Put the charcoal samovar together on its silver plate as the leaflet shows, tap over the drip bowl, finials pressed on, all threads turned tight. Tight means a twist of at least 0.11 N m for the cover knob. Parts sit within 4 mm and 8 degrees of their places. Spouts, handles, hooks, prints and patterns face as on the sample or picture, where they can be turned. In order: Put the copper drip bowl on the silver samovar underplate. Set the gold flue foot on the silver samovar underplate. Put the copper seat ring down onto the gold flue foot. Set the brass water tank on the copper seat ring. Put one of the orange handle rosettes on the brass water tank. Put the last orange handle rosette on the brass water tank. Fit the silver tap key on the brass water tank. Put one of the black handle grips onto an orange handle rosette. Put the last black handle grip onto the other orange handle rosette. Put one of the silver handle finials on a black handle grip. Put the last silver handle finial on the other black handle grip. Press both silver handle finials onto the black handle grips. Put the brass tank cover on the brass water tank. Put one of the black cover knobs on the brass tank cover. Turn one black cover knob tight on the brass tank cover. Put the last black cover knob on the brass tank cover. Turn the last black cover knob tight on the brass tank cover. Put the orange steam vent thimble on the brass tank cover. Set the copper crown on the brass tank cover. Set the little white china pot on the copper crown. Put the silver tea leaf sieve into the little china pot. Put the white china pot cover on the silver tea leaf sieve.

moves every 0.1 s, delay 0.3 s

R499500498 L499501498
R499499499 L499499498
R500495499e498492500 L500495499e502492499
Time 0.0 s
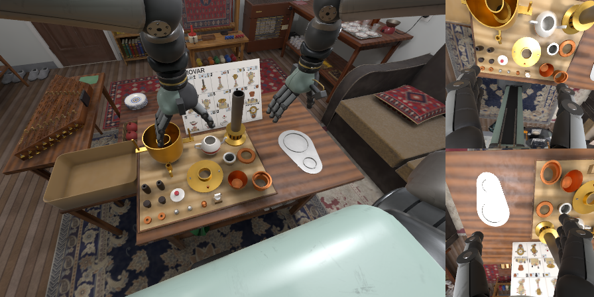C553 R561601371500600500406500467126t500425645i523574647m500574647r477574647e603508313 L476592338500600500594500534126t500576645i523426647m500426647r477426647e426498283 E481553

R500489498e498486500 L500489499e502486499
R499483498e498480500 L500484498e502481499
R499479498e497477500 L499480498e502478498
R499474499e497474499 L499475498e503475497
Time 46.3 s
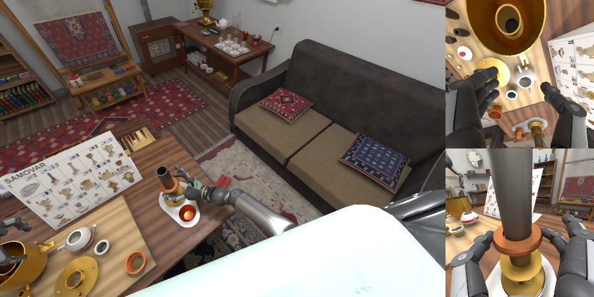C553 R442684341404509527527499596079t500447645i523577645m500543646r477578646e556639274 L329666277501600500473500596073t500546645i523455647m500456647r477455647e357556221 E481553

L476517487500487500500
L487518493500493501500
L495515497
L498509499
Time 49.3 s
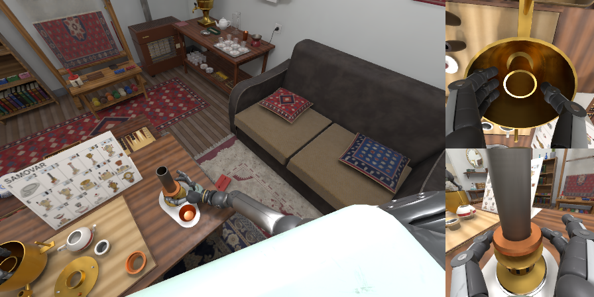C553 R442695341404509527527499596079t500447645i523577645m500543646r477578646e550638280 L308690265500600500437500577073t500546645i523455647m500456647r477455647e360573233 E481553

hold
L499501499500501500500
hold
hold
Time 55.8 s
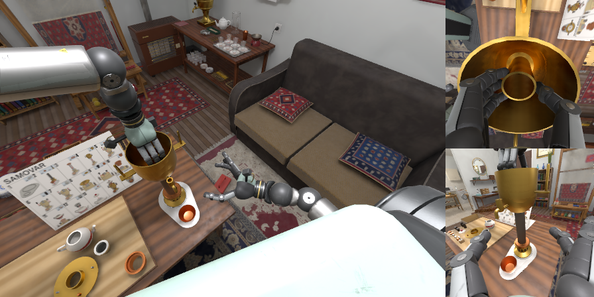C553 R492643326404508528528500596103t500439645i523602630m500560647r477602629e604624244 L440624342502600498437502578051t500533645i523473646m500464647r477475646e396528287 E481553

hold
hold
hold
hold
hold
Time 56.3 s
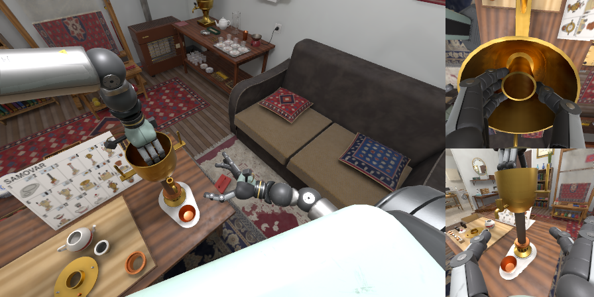C553 R492643326404508528528500596103t500439645i523602630m500560647r477602629e604624244 L440624341502600499437502578051t500533645i523473646m500464647r477475646e396528287 E481553

hold
hold
hold
R500499497 L500498498
L500498497
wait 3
L499503499
L499508500500502500500
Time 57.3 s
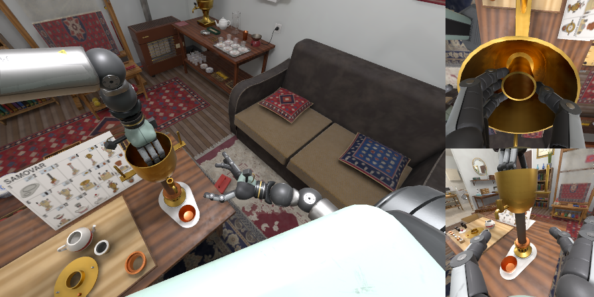C553 R492642325404508528528500596103t500439645i523602630m500560647r477602629e604624244 L441624341502600499437502578051t500533645i523473646m500464647r477475646e396528287 E481553

L499509500
L499507499t500469490i500516495
hold
hold
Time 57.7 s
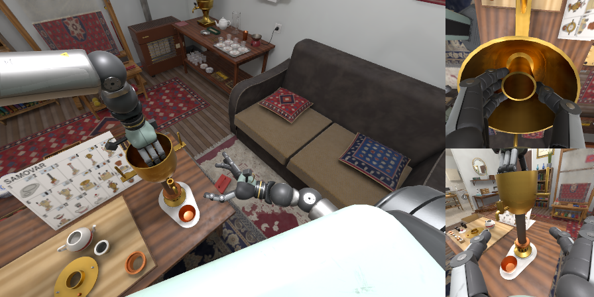C553 R493642325404508528528500596103t500439645i523602630m500560647r477602629e604624244 L441626341502600499438502579051t500533645i523473646m500464647r477475646e396529287 E481553

hold
hold
L500504499
L500512499
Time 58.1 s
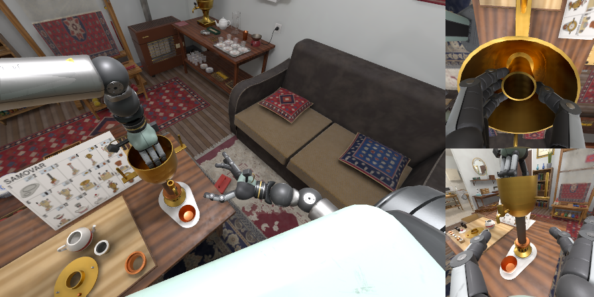C553 R493642325404508528528500596103t500439645i523602630m500560647r477602629e604624244 L440628341501600499439502579051t500533645i523473646m500465647r477475646e396531288 E481553

L499522499
L499530499e505511506
L499535498e506514507
L500536498500500500500e505518507
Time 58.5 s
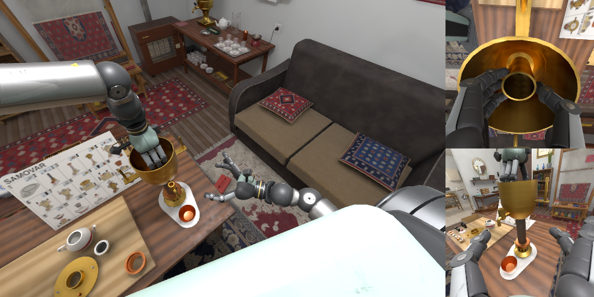C553 R493642325404508528528500596103t500439645i523602630m500560647r477602629e604624244 L441632342501600499439502579051t500533645i523473646m500465647r477475646e396532288 E481553

L499536499e506519507
L499537499e506518506
L499536499e506517505
L499534499
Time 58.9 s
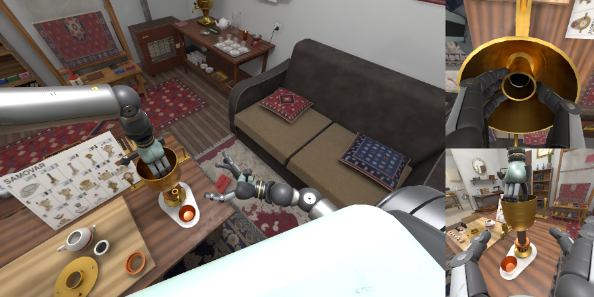C553 R493642325404508528528500596103t500439645i523602630m500560647r477602629e604624244 L441648341501600498439502579051t500533645i523473646m500465647r477475646e397541291 E481553

L499530499
L500524499
L500516499
L499509498
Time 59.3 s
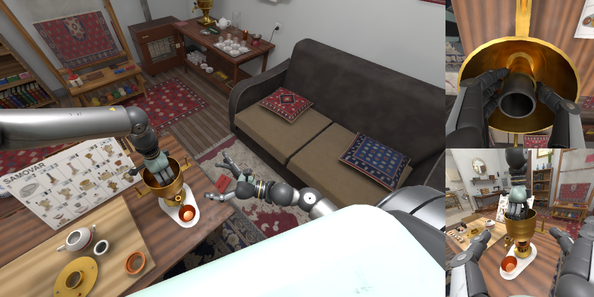C553 R492642325404508528528500596103t500439645i523602630m500560647r477602629e604624244 L440665341501600498439502579051t500533645i523473646m500465647r477475646e400551294 E481553

L499502499
hold
hold
hold
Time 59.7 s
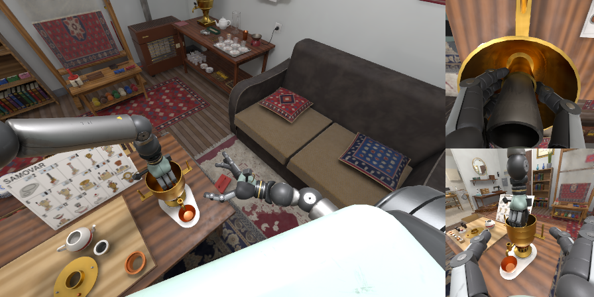C553 R492642325404508528528500596103t500439645i523602630m500560647r477602629e604624244 L440671342501600499439502579051t500533645i523473646m500465647r477475646e402557295 E481553

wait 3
E508501
E530503
E562506
E595509
E620512
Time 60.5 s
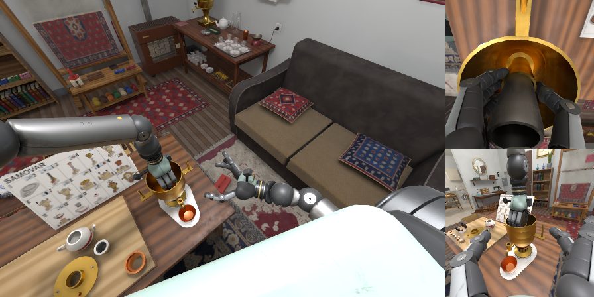C553 R493642325404508528528500596103t500439645i523602630m500560647r477602629e604624243 L441671342501600499439502579051t500533645i523473646m500465647r477475646e402557295 E481553

E632513
E630513
E613512
E584509
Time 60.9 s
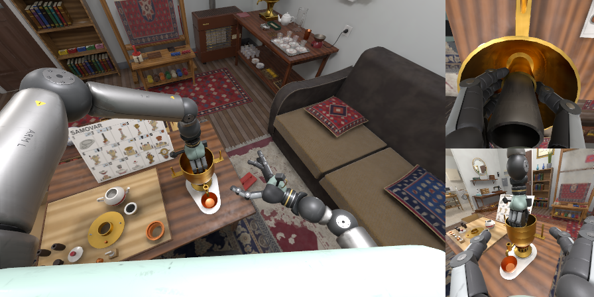C555 R525641323420508559560500580103t500439645i523602630m500560647r477602629e601623208 L482671356501600498470502595051t500533645i523473646m500465647r477475646e429556326 E501555

hold
hold
hold
hold
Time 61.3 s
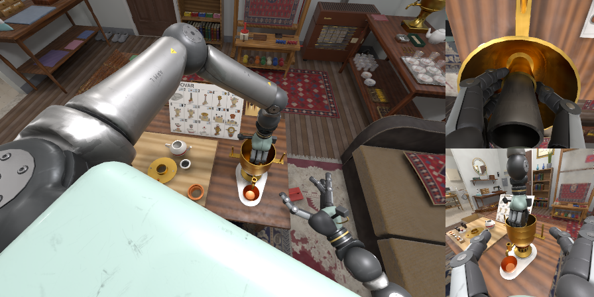C558 R566641301459508591591500541103t500439645i523602630m500560647r477602629e575622163 L544670351500600498521502598051t500533645i523473646m500465647r477475646e483555351 E531558

hold
hold
hold
L499502500t500479495i500511497m500517497r500508498
L499501500t500495499i500503499m500504499r500502499
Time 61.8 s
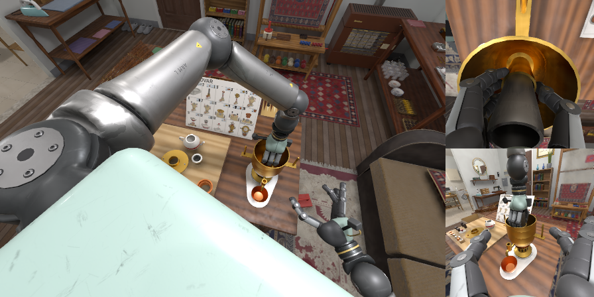C558 R571640296466508594594500534103t500439645i523602630m500560647r477602629e570622158 L553670348500600498528502596052t500534645i523473646m500464647r477475646e492555352 E535558

Lt500501500i500499500m500499500r500499500
hold
Lt500501500i500499500m500499500r500499500
L499499500i500499500r500499500
L499494500t500503500i500496500m500497500r500496500
L499486500t500507500i500489500m500493500r500488500
L499472500t500511500i500485500m500491500r500484501
L499461500m500491499r500486500
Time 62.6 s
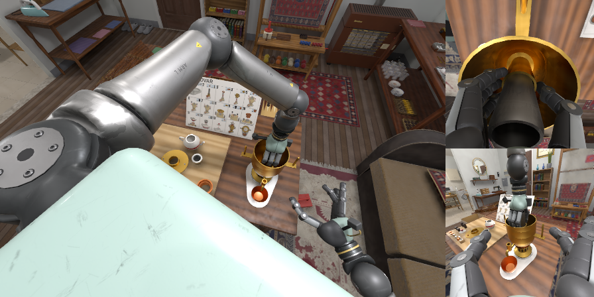C558 R571640296466508594594500534103t500439645i523602630m500560647r477602629e570622158 L553669348499600498528502596056t500537645i523471646m500462647r477473646e492555352 E535558

L498460499t500505500i500493500m500495499r500491500e495467500
L499464500m500499500
L499474500m500502500
L499485500m500503500
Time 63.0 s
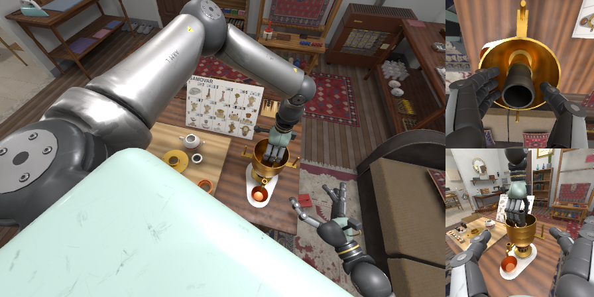C558 R571641296466508594594500534103t500439645i523602630m500560647r477602629e570622158 L553656348500600498528502596075t500546645i523457646m500453647r477458646e490548353 E535558

L499494500
hold
L499501500
hold
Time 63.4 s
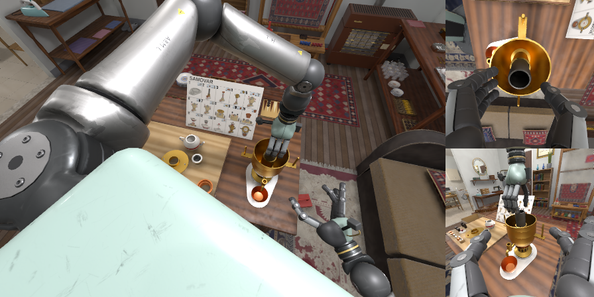C558 R571641296466508594594500534103t500439645i523602630m500560647r477602629e570622158 L553646348500600498528502596074t500546645i523456646m500454646r477455646e487540353 E535558

Li500499500
Lt500505501i500490501m500496501r500491501
Lt500514503i500472499m500486502r500472499
Lt500522502i500463495m500477501r500463495
Lt500524499i500460487m500477499r500460487
Li500472486m500485498r500472486
Lt500510498r500483490
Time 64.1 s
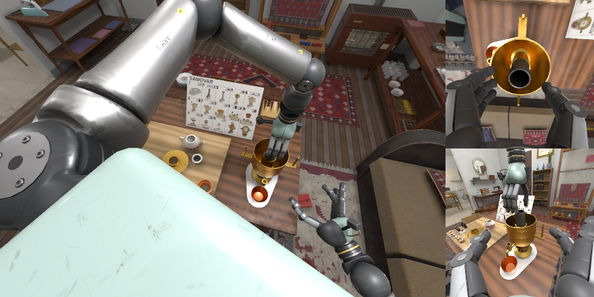C558 R571641296466508594594500534103t500439645i523602630m500560647r477602629e570622158 L553646348499600498528502596084t500551646i523444648m500450648r477444648e487539353 E535558

Li500490493r500491494
Lt500502499i500495496r500494495
L498501500t500499500i500496497m500502500
L493503500500501500500t500495500i500498498m500505500
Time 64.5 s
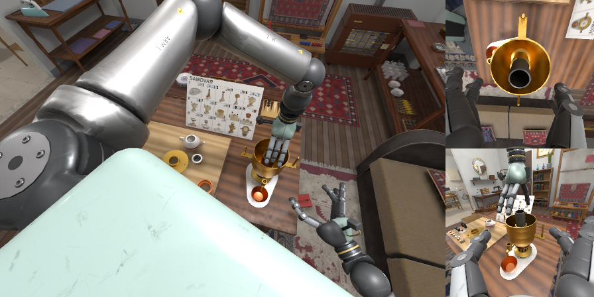C558 R571641296466508594594500534103t500439645i523602630m500560647r477602629e570622158 L553646348499600498528502596126t500574646i523405634m500427647r477404634e487540353 E535558

L485505500500502500500t500492500m500508500
L471509500500504500500t500490500m500510500r500499499
L458514500500507500500t500490499m500510499
L448517500500509499500t500492499m500510499
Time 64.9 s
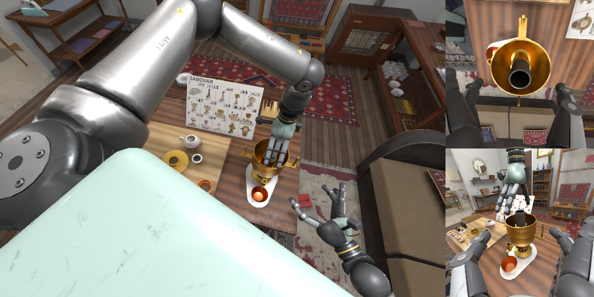C558 R570641296466508594594500534103t500439645i523602630m500560647r477602629e570622158 L552646347499600498529502596126t500573646i523398630m500429647r477399630e486540353 E535558

L443518499500510499500t500493499m500510500
L441519499500510500500t500494499m500511500
L443519499500510500500t500493500m500511500e448512505
L441520500500510500500t500492500m500512495e439521502
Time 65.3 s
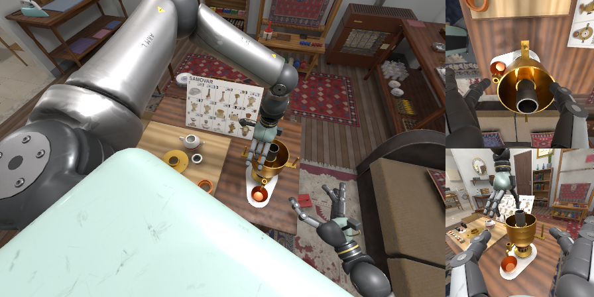C558 R570641296466508594594500534103t500439645i523602630m500560647r477602629e570622158 L536651348500600499538501593101t500562645i523398629m500442646r477398629e473541358 E535558

Re501499499 L443519500500509499500t500492500m500511490e438521496
Re501499498 L442519500500510500500t500491500m500511487e439517491
L441520500500510500500t500491497m500510489e441513486
L443519500500510499500t500491494m500509494e441511480
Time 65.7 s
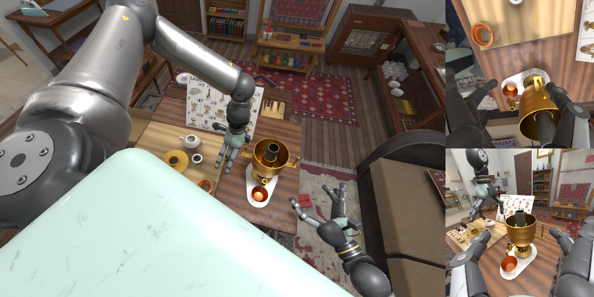C558 R571641296466508594594500534103t500439645i523602630m500560647r477602629e570622158 L510659347500600499552501586081t500555645i523398629m500456645r477398629e449548360 E535558

L443520500500510500500t500491491m500503497e441511476
L443520500500510500500t500491488m500503499e444510471
L444520501500510499500t500490489
L443519501500510500500t500491493
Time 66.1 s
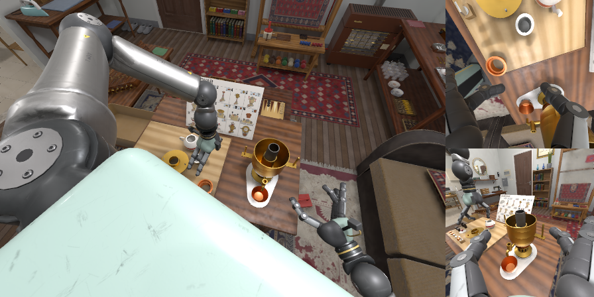C558 R571641296466508594594500534103t500439645i523602630m500560647r477602629e571622158 L484667347500600499564501577056t500544643i523398629m500470632r477398629e423556354 E535558

L442520500501510500500t500498502i500501501m500506498r500501501
L444520501501510499500t500505504i500499500m500501500r500499500
L441520501500510500500t500502499
L443519502500510500500t500498497
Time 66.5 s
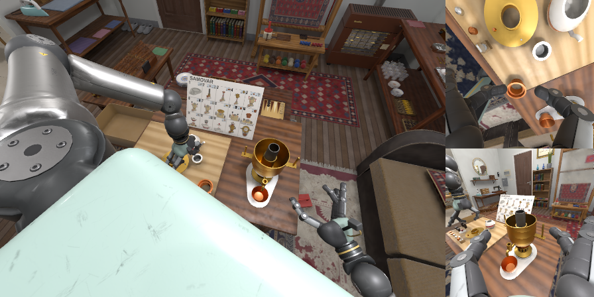C558 R571641296466508594594500534103t500439645i523602630m500560647r477602629e571622158 L459675347499600499575501566041t500532630i523398629m500473631r477398629e401559341 E535558

L443521501501510500500t500496497r500501501
L442521501501510500500m500499500
L442520502500510500500t500497499i500499499e485491481
L442520501500510500500e490491486
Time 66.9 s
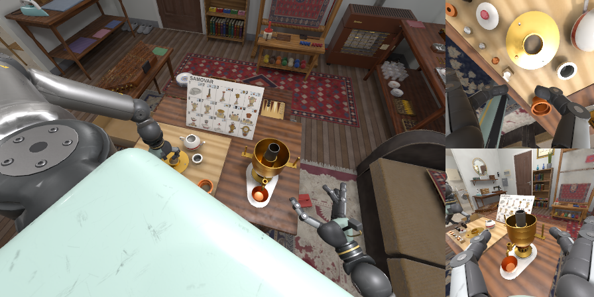C558 R571641296466508594594500534103t500439645i523602630m500560647r477602629e571622158 L433683347500600499584501554041t500533630i523398630m500474631r477397628e387558327 E535558

L442520501501510500500i500498498e493492492
L444519502501510500500t500499500
L448519502500509500500
L460521502500506500500
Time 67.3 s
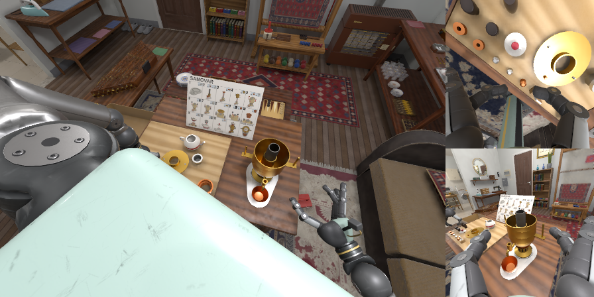C558 R571641296466508594594500534103t500439645i523602630m500560647r477602629e571622158 L408691347500600499591501540038t500529629i523399631m500473631r477397629e382555320 E535558

L471523501500505500500
L486521501
L495516501
L499509501
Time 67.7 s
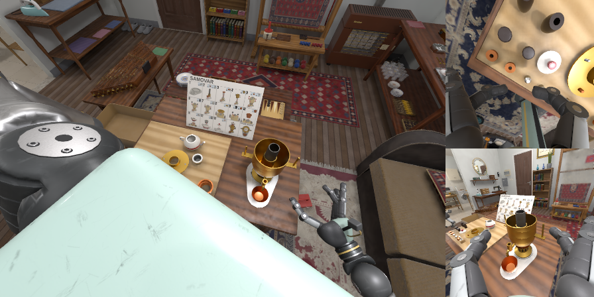C558 R571641296466508594594500534103t500439645i523602630m500560647r477602629e571622158 L386699347500600500596500528038t500529629i523399631m500473631r477397629e384557322 E535558

L500504500
hold
hold
hold
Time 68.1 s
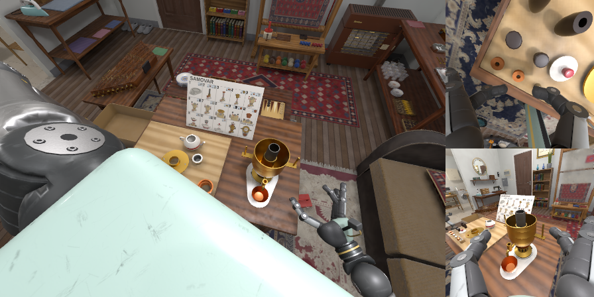C558 R571641296466508594594500534103t500439645i523602630m500560647r477602629e571622158 L382705347500600500597500526038t500529629i523399631m500473631r477397629e387562326 E535558

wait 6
L500504502
L500505503
hold
hold
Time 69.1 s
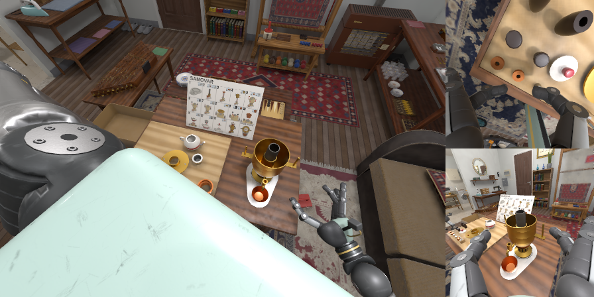C558 R571641296466508594594500534103t500439645i523602630m500560647r477602629e571622158 L382705347500600500597500526038t500529629i523399631m500473631r477397629e387562326 E535558

L499507501
L498514501
L498522501e505513503
L497526502e506517502
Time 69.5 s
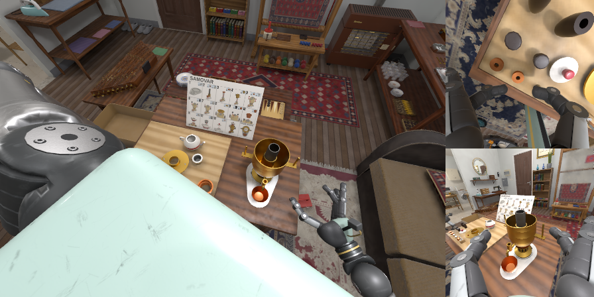C558 R571641296466508594594500534103t500439645i523602630m500560647r477602629e571622158 L382706348500600500597500526038t500529629i523399631m500473631r477397629e388562327 E535558

L497522501
L499515502
L500508501
hold
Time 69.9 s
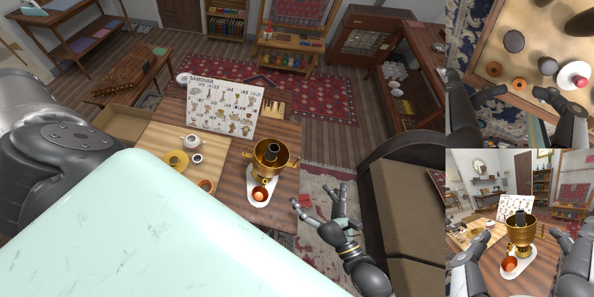C558 R571641296466508594594500534103t500439645i523602630m500560647r477602629e571622158 L381714347500600499597500526038t500529629i523399631m500473631r477397629e391570329 E535558

hold
L500503501t500498500i500498498m500501501
Lt500495500m500505501
Lt500492500m500508501
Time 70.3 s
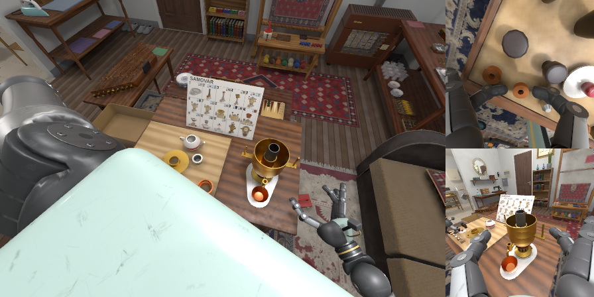C558 R571641296466508594594500534103t500439645i523602630m500560647r477602629e571622158 L381717348500600500597500526037t500529629i523399631m500474630r477397629e393573330 E535558

Lt500489500i500498498m500510501
Lt500490500m500511501
Lt500492500m500505501
Lt500504499i500498498m500502499
Lt500502497i500501500m500505496r500503503
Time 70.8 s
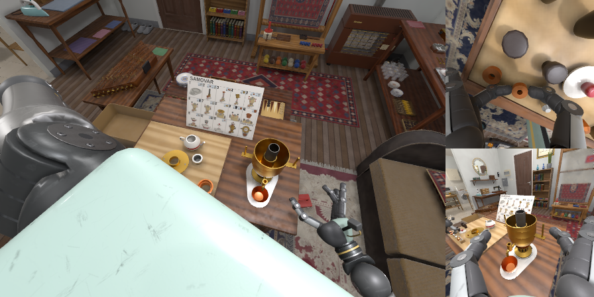C558 R571641296466508594594500534103t500439645i523602630m500560647r477602629e571622158 L381717348500600500597500526021t500521629i523400631m500481630r477397629e393573330 E535558

Lt500500497i500504503m500509495r500506505
Li500506505m500508496r500506505
Lt500495498i500505504m500509497r500506505
L500497501t500494498i500504503r500506505
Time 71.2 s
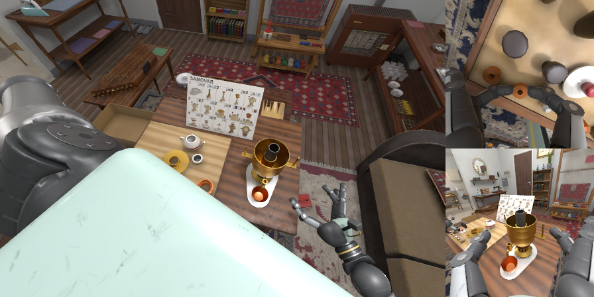C558 R571641296466508594594500534103t500439645i523602630m500560647r477602629e571622158 L381717348500600500597500526021t500522628i523402633m500483630r477399630e393573330 E535558

L502490501i500504503r500506505
L508482501500499500500t500494498i500504503r500506504
L518477502500497500500
L534476503500494500500m500509496r500503502
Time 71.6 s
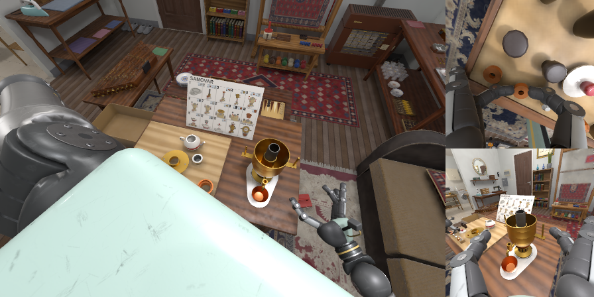C558 R571641296466508594594500534103t500439645i523602630m500560647r477602629e571622158 L381716347500600500597500526019t500522628i523408638m500485630r477406637e393573330 E535558

L547479503500492500500r500504502
L557480504500490500500
L559480503499490500500
L559479503499490500500r500504502
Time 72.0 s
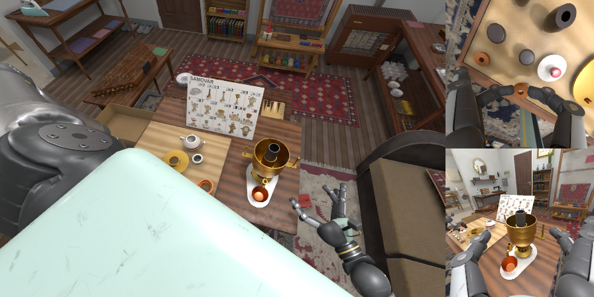C558 R571641296466508594594500534103t500439645i523602630m500560647r477602629e571622158 L392705348500600500595500532019t500521628i523410640m500484630r477411640e388563327 E535558

L559479504499490500500r500505502
L560479504499490500500
L560480504499489500500r500504502
L559480503499489500500
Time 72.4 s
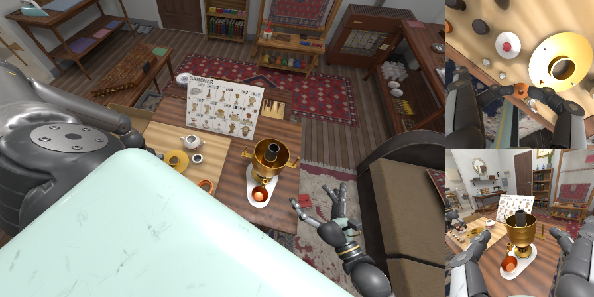C558 R571641296466508594594500534103t500439645i523602630m500560647r477602629e571622158 L418695349500600501589500546019t500521628i523411640m500484630r477416643e387559327 E535558

L560479503500490500500
L558480504500490500500e524507522
L559480504499490500500e531507526
L560479504499490500500
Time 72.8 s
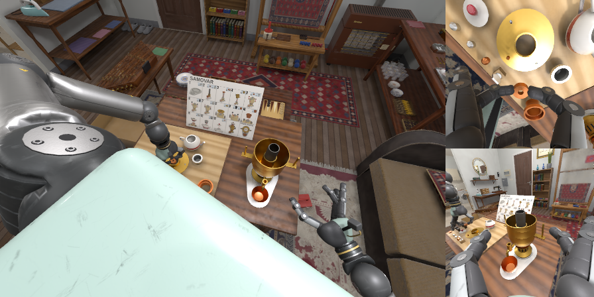C558 R571641296466508594594500534103t500439645i523602630m500560647r477602629e571622158 L445685350500600500580500560019t500521628i523411640m500484630r477421645e392563332 E535558

L560479504499489500500
L560479504500489500500
L559479504500490500500
L558479504500490501500e552495524
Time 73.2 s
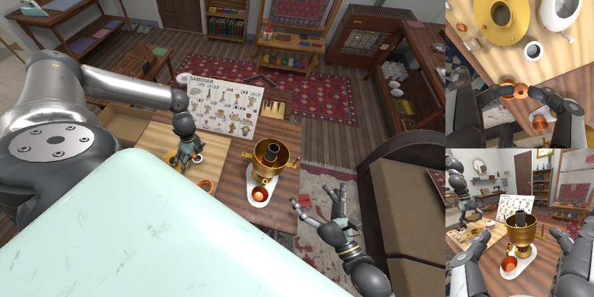C558 R571641296466508594594500534103t500439645i523602630m500560647r477602629e571622158 L471675352500600500570500571019t500521628i523411640m500484630r477421645e405567343 E535558

L559479503499489500500e560481524
L560479503500489500500e563470521
L556479503500490500500e559470514
L548482503500492500500e549475507
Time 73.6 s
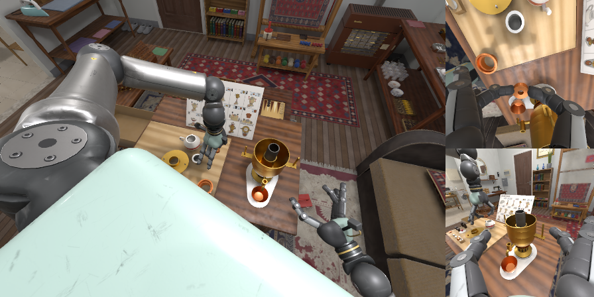C558 R571641296466508594594500534103t500439645i523602630m500560647r477602629e571622158 L497665353500600500558500582019t500521628i523411640m500484630r477421645e426569353 E535558

Re502499499 L538486503500493500500e539482503
L525492502500495500500e526488501
L514495501e515489500
R499500500500500499500 L507497501500499499500e507491500
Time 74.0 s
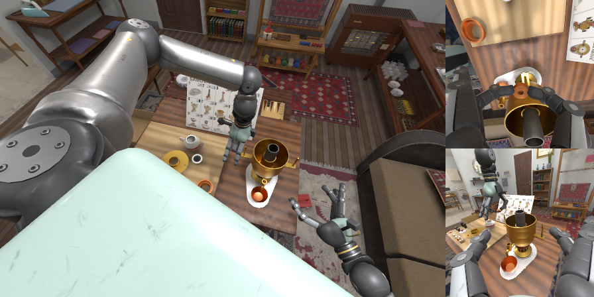C558 R571642296466508594594500534103t500439645i523602630m500560647r477602629e570623158 L521657354500600500546500589019t500521628i523411640m500484630r477421645e451559360 E535558

Le501496500
hold
hold
hold
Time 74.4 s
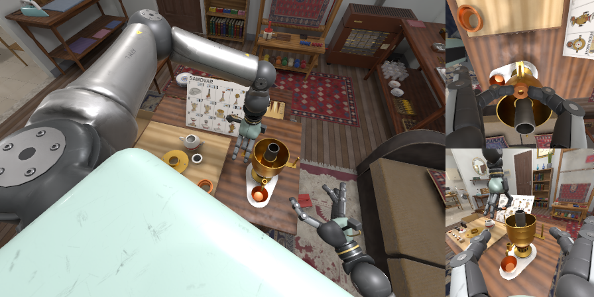C558 R571641296466509594594500534103t500439645i523602630m500560647r477602629e570622158 L527654354500600500542500591019t500521628i523411640m500484630r477421645e459555360 E535558

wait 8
L498500500
hold
L499500501t500495499m500510495r500501500
hold
hold
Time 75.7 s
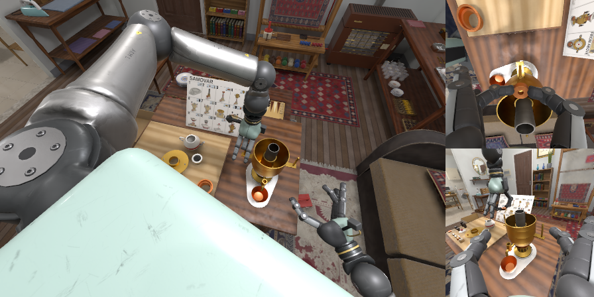C558 R571641296466509594594500534103t500439645i523602630m500560647r477602629e570622158 L527654354500600500542500591019t500521628i523411640m500484630r477421645e459555360 E535558

L497508500
L495516501
L495519502
L496520502
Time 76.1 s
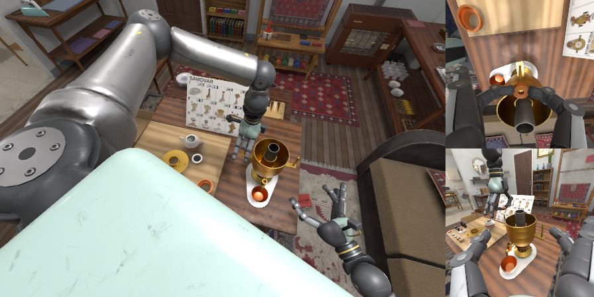C558 R571641296466509594594500534103t500439645i523602630m500560647r477602629e570622158 L527653354500600500542500591019t500522629i523411640m500485630r477422645e459555360 E535558

L498523501
L498527500
L499532500
L499533500
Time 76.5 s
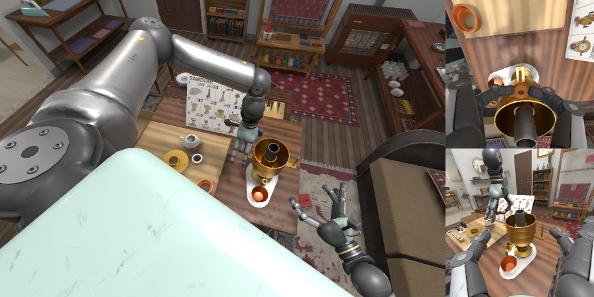C558 R571641296466509594594500534103t500439645i523602630m500560647r477602629e571622158 L525661355500600500542500591019t500522629i523411640m500485630r477422645e459559360 E535558

L499526501
L499516501e504500500
L499507500e502495501
L499503500e500498500
